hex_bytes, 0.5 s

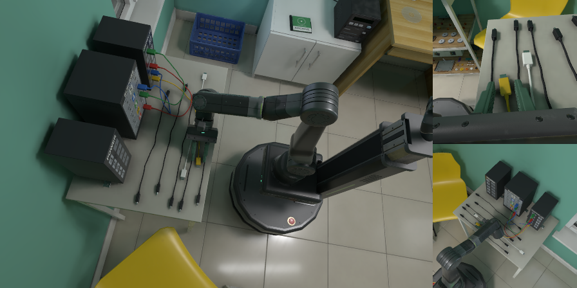R 42 956 314, -8 62 -78, -99 0 11, 32. Base. Camera 1754, 11 93 36, 99 -11 0

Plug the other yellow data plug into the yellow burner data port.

8057FF807800800800FFF800800800
